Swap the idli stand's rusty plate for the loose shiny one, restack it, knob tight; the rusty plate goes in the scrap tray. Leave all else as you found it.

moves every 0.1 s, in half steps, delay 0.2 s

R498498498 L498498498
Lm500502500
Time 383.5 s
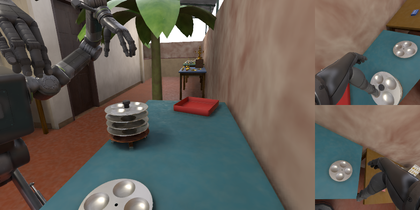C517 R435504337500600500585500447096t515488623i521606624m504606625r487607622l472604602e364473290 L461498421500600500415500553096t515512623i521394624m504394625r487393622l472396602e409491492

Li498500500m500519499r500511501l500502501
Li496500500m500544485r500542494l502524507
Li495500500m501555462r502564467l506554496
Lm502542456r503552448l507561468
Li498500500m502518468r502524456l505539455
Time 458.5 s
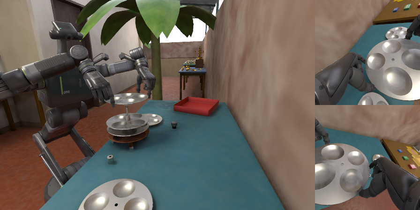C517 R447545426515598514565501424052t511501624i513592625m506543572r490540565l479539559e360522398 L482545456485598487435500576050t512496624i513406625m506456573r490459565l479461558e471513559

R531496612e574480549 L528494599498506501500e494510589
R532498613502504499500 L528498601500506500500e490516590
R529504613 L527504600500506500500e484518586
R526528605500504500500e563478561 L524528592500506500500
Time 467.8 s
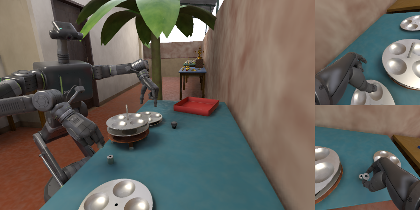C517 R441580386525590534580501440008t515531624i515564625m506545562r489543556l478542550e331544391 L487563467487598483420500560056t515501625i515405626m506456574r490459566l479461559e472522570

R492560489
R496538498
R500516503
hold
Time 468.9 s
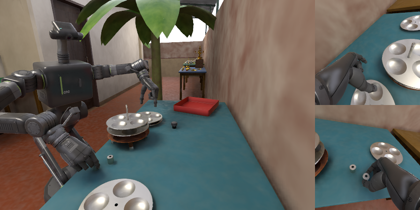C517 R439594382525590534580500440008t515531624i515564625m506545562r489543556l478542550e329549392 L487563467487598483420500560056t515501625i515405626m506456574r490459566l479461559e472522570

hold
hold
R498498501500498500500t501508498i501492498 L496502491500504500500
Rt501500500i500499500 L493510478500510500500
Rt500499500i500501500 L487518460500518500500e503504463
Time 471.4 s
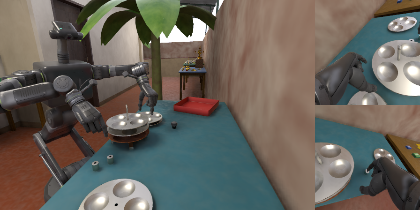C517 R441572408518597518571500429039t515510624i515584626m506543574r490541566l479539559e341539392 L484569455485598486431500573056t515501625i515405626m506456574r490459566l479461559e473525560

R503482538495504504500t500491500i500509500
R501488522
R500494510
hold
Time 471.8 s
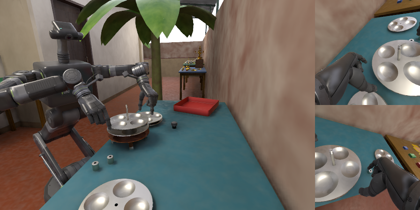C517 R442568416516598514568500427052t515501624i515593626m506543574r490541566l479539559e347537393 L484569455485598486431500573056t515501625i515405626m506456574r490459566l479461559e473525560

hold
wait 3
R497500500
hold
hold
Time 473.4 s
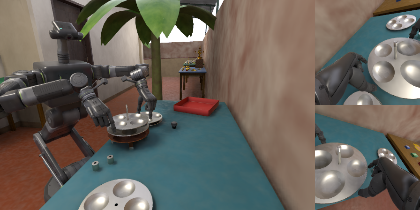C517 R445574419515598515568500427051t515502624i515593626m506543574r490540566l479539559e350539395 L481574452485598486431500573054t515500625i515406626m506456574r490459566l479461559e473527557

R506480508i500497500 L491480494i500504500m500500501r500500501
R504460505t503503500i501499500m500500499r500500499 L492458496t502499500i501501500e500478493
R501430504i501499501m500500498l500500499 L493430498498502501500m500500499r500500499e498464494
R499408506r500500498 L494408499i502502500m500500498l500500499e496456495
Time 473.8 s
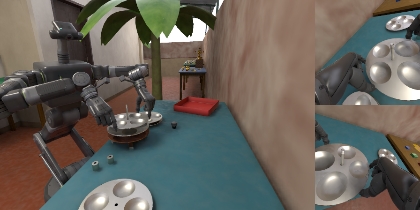C517 R446571420515598514568501427050t511503624i514591625m506543575r490541566l479539559e352538395 L480571451486598486431500572052t512499624i513407625m506456575r490460566l479461559e473526556

R500394507 L494396499
R503398510 L495396504
R509410528500500500500 L502410519t502497500r500499499
R514428552500502500500 L511428542500504500500
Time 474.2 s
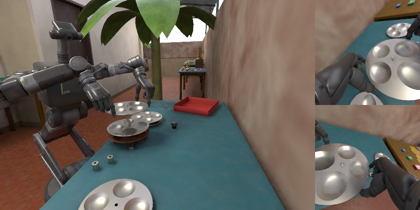C517 R446553420515598514568500427049t512503624i514592625m506543573r490540564l478539558e355529396 L480553452485598486431500573052t513499624i513407625m506456573r490460565l478461559e472517555

R521456582500504500500 L520456570500506500500
R526480602500504500500 L527478590498508501500i502504501e498502581
R531506612500506500500 L528506599498508501500
R528524609499506498500 L528524594500508500500
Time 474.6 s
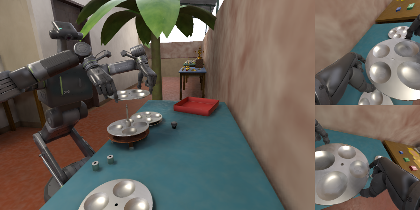C517 R450544433515598514566501425049t512503624i514592625m506543573r490540564l478539558e365522401 L484544464485598486433500574051t512498624i513407625m506456573r490459564l478461558e472515566

R525542601502506499500 L524542586500508500500
R524554592502506499500 L524552579500508500500
R523564588502506499500e553502548 L521564574500508500500
R521570584500506500500e551504549 L520572570500508500500
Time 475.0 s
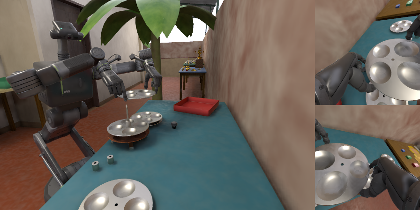C517 R455552453515598513563500422049t511503624i514592625m506543573r490540564l478539558e379524411 L491551482484598487436500577051t512498624i513407625m506456573r490459564l478461558e469521584

R520572580 L517574567500508500500e478528561
R519576578502504499500 L516576565501508502500
R519578576500506497500 L517576562500508500500
R517580570500506497500 L516580558
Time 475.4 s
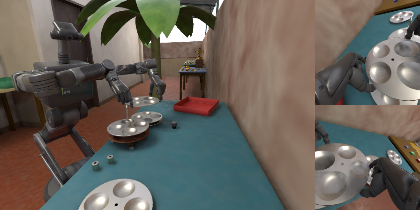C517 R460567469515598512560501420050t511503624i513592625m506543573r490540564l478539558e389527421 L496567497484598488440500580051t512498624i513407625m506456573r490459564l478461558e465527596

R512582553 L509582543498504501500
R507578530502502499500 L502578523498504501500
R503560510 L496560505
R501538504 L494540499
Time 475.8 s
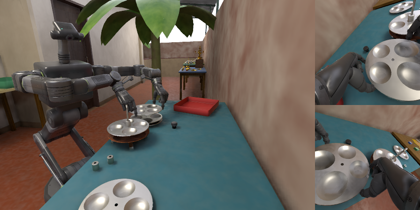C517 R462584480516598512558500418050t511503624i513592625m506543573r490540564l478539558e394535429 L500583506483598488442500581051t512498624i513407625m506456573r490459564l478461558e461533603

R500516503 L493516498
hold
hold
L492498496
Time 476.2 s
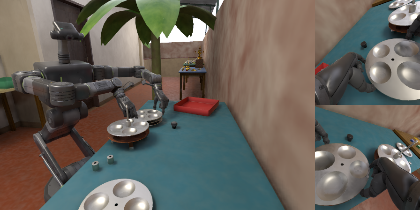C517 R462589480516598512557500418049t511503624i514592626m506543573r490540564l478539558e394538430 L500589507483598488442500581051t512498624i513407625m506456573r490459564l478461558e461534603

hold
R496498498 L496496498
R490498493t504501501r500500501 L505496504t503499501i502502501r500500501
R484496489t503496501i501502500m500500501l501500501 L512496509t502503501i501499501m500500501r500500502l500500501
R479496486t502495501i501504500r500500502 L517496512t501504500i500497500m500500502
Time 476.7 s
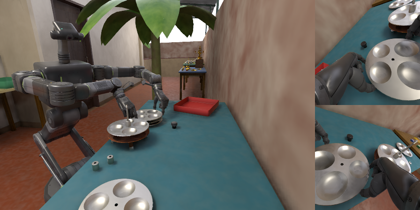C517 R462589480517598512558500418049t513504624i514591626m506543573r490540565l478539558e394538429 L500589507483598488442500582050t514497624i514408625m506456573r490459564l478461558e461534603

R480482487r500500501 L513484510i500497500
R487460492t500498500m500500501 L506464505
R495428494502498499500i500499500 L497450492502498499500e504482495
R496404488503494498500m500500499r500500499e491458484 L487454472502494499500e509482486
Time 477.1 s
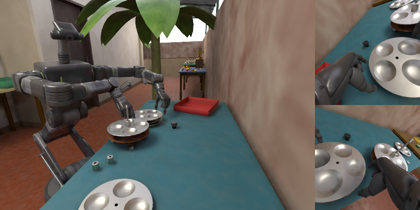C517 R459586477517598512558500418056t515499625i515595626m506543574r490540566l479539559e392536426 L503586509483598488442500582056t514501624i515405626m506456575r490459566l478461559e461534603

R497386480504492495500t500503500i500496500m499500500r500499500e483452478 L479466451500490500500
R496384478504490495500r500499500e482448476 L473478440500488500500
R499384471505490494500t500503500i500497500m500500501r500500501e478448474 L473480438500486500500
R497390462506490495500t500503500i500496500 L471482437500486500500
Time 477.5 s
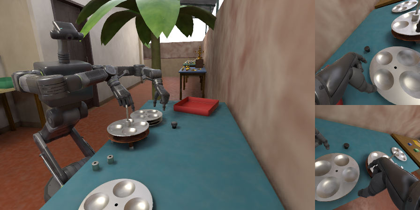C517 R458565474519597515562500421052t515501625i515592626m506543574r490540566l479539559e389526422 L500579501483598487438500578056t514501624i515405626m506456575r490459566l478461559e464531599

R497400445506490495500t500508500 L472480436499486498500
R495418429505488494500t500503500i500496500 L471480437499486498500
R495442409505488494500t500506500i500496500 L471480437500486500500
R496464394505490494500t500502500 L471480437500486500500
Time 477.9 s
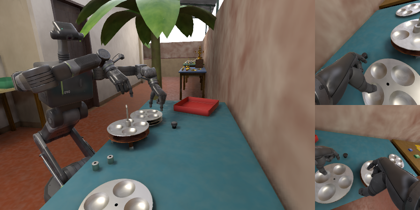C517 R458545464521596521567501426044t515506625i515588626m506543574r490540567l479539559e381518414 L495576488485598485430500571056t514501624i515405626m506456575r490459566l478461559e468530590

R496490388506490495500t500508500i500496500 L472482436500486500500
R496510391505490494500t500502500i500496500 L473482438500486500500e515486439
R496536404505488494500t500506500i500496500 L475482444500488500500
R495556419505488494500t500502500i500496500 L477482450502490499500
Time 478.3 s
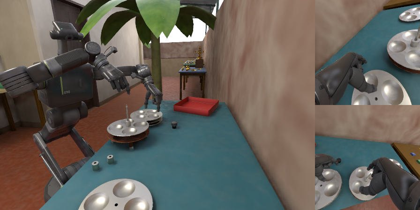C517 R458542443523594526573502432036t515512625i515583626m506543574r490540567l479539559e368522403 L490573475486598484423500564056t514501624i515405626m506456575r490459566l478461559e471529578

R497578442505490494500t500507500i499495500 L481488464500492500500
R498594464505490494500t500502500i499495500 L490492483499496498500
R497592482505492494500t500503500i500495500
R496572495504494495500t500504500i500495500
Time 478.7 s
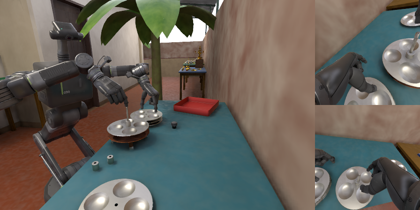C517 R458557430524592532578501438029t515517625i515577626m506543574r490540567l479539559e357533397 L487571467487598483420500560056t515501624i515405626m506456575r490459566l478461559e472527570

R497544500
Rt500502499i500497499r500500499
R498502501500500500500t500502499i500497499m500500499
Ri500499500m500501500
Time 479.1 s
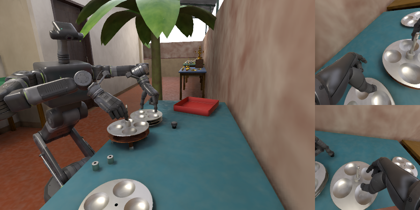C517 R458567429525591534580500440023t515520625i515573626m506543574r490540566l479539559e354540396 L487571467488598483420500560056t515501624i515405626m506456575r490459566l478461559e472527570

Rm500501500
R500498503m500500501
R506502511
R514508519
R518520527
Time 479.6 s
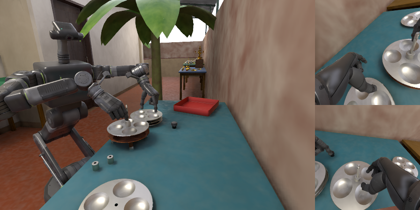C517 R458568430525591534580500440021t515521624i515572626m506544575r490540566l479539559e355540396 L487571467488598483420500560056t515501624i515405626m506456575r490459566l478461559e472527570

R516528525
R512530519
R508526514t500502501i500497500
R503516508500498497500t500507501i500494500
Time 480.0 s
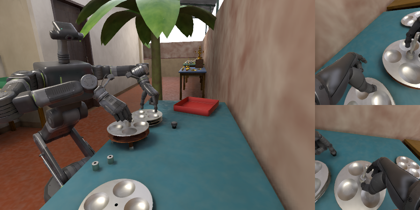C517 R462573434525591534580501440021t515521624i515572626m506543575r490540566l479539559e359543398 L487571467488598483420500560056t515501624i515405626m506456575r490459566l478461559e472527570

Rt500511500
Rt500506500i500494500
Rt500505500i500494500
Rt500504499i500494499m500500499
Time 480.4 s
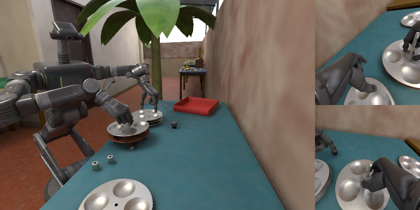C517 R463575435525590534581500441011t515529625i515566626m506543575r490540566l479539559e359544399 L487571467488598483420500560056t515501624i515405626m506456575r490459566l478461559e472527570

Rt501511496i502489496m500500497r500500498l500500498
Rt502517494i503485494r500500497
Rm500500497r500500497l501500497
Rm500500497r500500497
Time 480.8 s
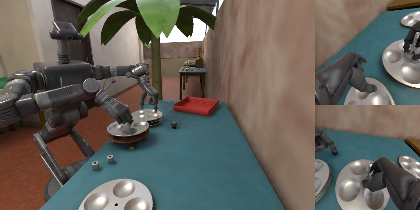C517 R463575435525590534580500441008t515531624i516563625m506544572r490540564l479539558e359544399 L487571467488598483420500560056t515501624i515405626m506456575r490459566l478461559e472527570

R498486501m500500497r500500497l501501498
R498466501m500500497r500500497l500500498
R498438501m500500497r500500497l500500498
R498416501
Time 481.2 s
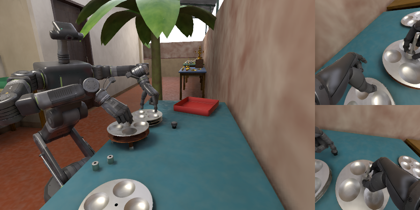C517 R463573435525590534580500441007t515531624i516564625m507544569r490540561l479540555e360543399 L487571467488598483420500560056t515501624i515405626m506456575r490459566l478461559e472527570

R498402501m500500497r500501497l500501498
R497396500
R498402497500502500500m500500497l500501498
R500418493
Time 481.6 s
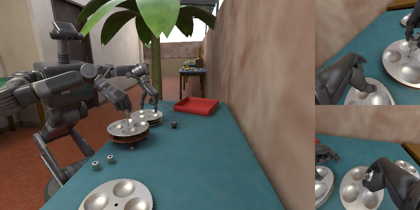C517 R463555435526590534580500441007t515531624i516564625m507544566r490540558l479540553e362533399 L487571467488598483420500560056t515501624i515405626m506456575r490459566l478461559e472527570

R502452479500504500500t503515495m500501498r500501499l500501499
R505494456500506500500
R508534434500510500500
R512560419500512500500r499502499
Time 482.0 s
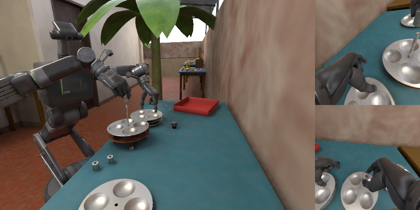C517 R463545431526591533579500438008t515532624i516564625m507545563r490541557l478541551e362528399 L487571468488598483420500560056t515501624i515405626m506456575r490459566l478461559e472527570

R512574412500516500500
R512580412500516500500
R511582417500516500500
R510586420499516498500
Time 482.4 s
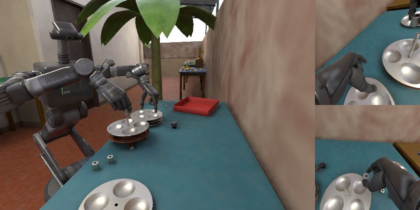C517 R466559414529591531572500431008t515532624i516564625m507545563r490543556l478542551e359535398 L487571467488598483420500560056t515501624i515405626m506456575r490459566l478461559e472527570

R510588423499516498500
R511592424500514500500
R509590438500512500500
R504588462499508498500
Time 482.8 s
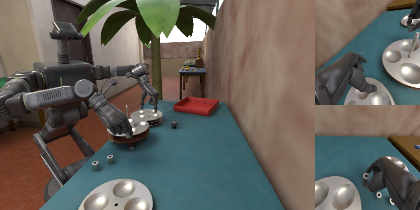C517 R469577397532591528565501424008t515532624i516564625m507545563r490543556l478542551e358543398 L487571467488598483420500560056t515501624i515405626m506456575r490459566l478461559e472527570

R501574484
R499552496
R500524500
R498510501500502500500
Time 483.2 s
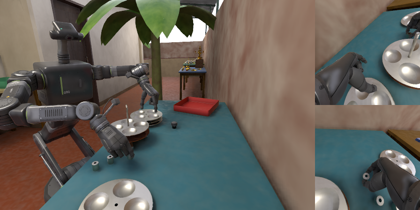C517 R470593392533590527562500422008t515532624i516564625m507545563r490543556l478542551e359549400 L487571467488598483420500560056t515501624i515405626m506456575r490459566l478461559e472527570

hold
hold
hold
R498496501500498500500t502507498i501492498 L493504490500502500500
Rt500501500i500499500 L489510478500506500500
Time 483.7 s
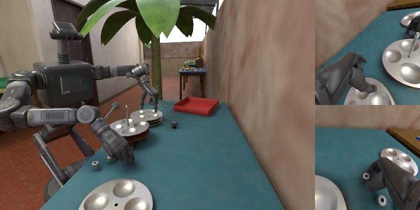C517 R470595392533590526562500421008t515532624i516564625m507545563r490543556l478542551e359550400 L487571467488598483420500560056t515501624i515405626m506456575r490459566l478461559e472527570

Rt500499500i500501500 L483518463500510500500
R497494500t500499500i500502500 L479520456500510500500
R492482496500502500500t500498500i500502500 L479520458500510500500
R487466492t500501500i500499500 L486512471500506500500
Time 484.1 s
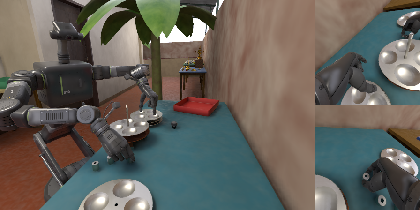C517 R470594392533591527562500422011t515530624i516566625m507545563r490543556l478542551e359550400 L484574461486598484423500564056t515501624i515405626m506456575r490459566l478461559e473529564

R480450493498500501500t500494500i500504500m500500501r500500501l500500501 L489506486500504500500
R474442499497498502500t500496500i500503500m500499505r500498504l501498503 L495500496
R474446509495496504500t500490500i500509500m500498507r500499503l501497504
R477458520496494505500t500497500i499503500m500499507r500498506l501497504
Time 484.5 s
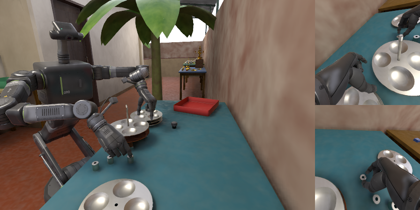C517 R467586390533591526562500422016t515526624i516569625m507544564r490542557l478541552e356546398 L482576457486598485426499567056t515501624i515405626m506456575r490459566l478461559e473530560

R476466525495494506500t500493500i499507500m500500506r500500504l500499505
R476470528495494506500t500497500i499502500r500500504l500501503
R476472528495494506500t500492500i500507500m500500503r500500502l500501503
R474476529496492505500t500497500i500502500r500500502
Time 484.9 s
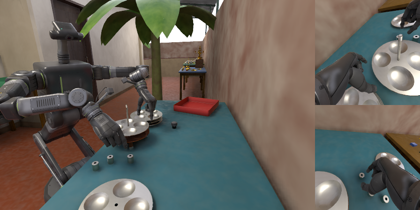C517 R462579395528593523565499424025t515519624i515576625m507543573r490541563l478539558e353542396 L482576457486598485426499567056t515501624i515405626m506456575r490459566l478461559e473530560

R473480530495492506500t500493500i500506500r500500502
R473484530495494506500t500498500i500502500r500500502
R472488533495494506500t500493500i500507500r500499501
R469494535495494506500t500498500i500501500
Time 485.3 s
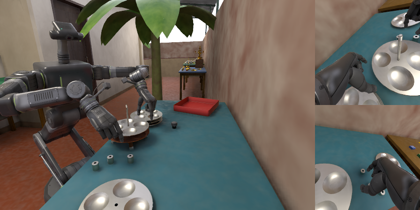C517 R457575400523595521568499427034t515513624i515581625m507543574r490541565l478539559e350540394 L482576457486598485426500567056t515501624i515405626m506456575r490459566l478461559e473530560

R467496537495494506500t500493500i500506500
R469498535495494506500t500498500i500501500
R469500535496494505500t500493500i500507500
R469502535495494506500t500498500i500502500
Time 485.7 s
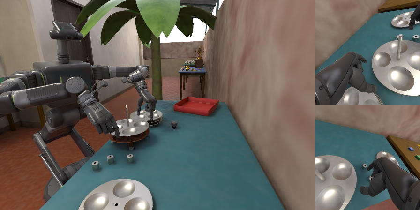C517 R450575407518597518571500430042t515508624i515586625m507543574r490540566l478539559e348539394 L482576457486598485426500567056t515501624i515405626m506456575r490459566l478461559e473530560

R471504531494494505500t500494500i500507500
R476504528495494504500t500493500i500507500
R483504518i500506500
hold
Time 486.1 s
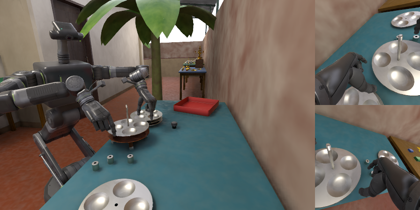C517 R445576413515598515574499433051t515502624i515593626m507543574r490540566l478539559e345539393 L482576457486598485426500567056t515501624i515405626m506456575r490459566l478461559e473530560

hold
hold
R502510503 L497510500
R505520506501500502500t500501500i500499500 L495520496499500498500t500499500i500501499e500504493
R508528511t500503500m500500499 L491526492t500497500i501500500m500500499
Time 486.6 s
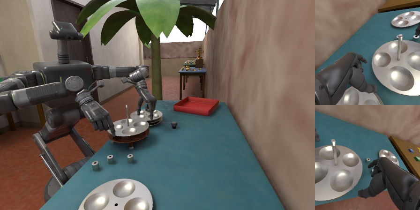C517 R444576414514598516575500433056t515498624i515595625m507543574r490540566l478539559e345539393 L482576457486598485426500567056t515501624i515405626m506456575r490459566l478461559e473530560

R511522514i500499500m500501500 L489520488i500501500
R511514514t500503500i500499500 L487514490i500502500
R510504513i500498500m500500499r500500499l501500499 L487504490r500500499
R510500513t500503500i500496500m499500500r500500501l501500500 L487498490t501497500i500504500m500500501r500501500
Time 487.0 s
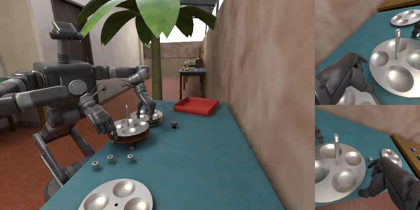C517 R446582416513598516574501433053t515501624i515594626m507544574r490540566l478539559e348541394 L480582455486598484426500567053t514499624i515406626m506456574r490459566l478461559e473532558

R507496512i500499500r500501500 L487496490i500501500m499500500
R504482509t501503500 L492482493t501497500i500501500m500500499r500500499l501500499
R503460508i501500500m500500499r500500499l500500499 L495462496t502497500i501501500
R502432506r500500499 L493432498
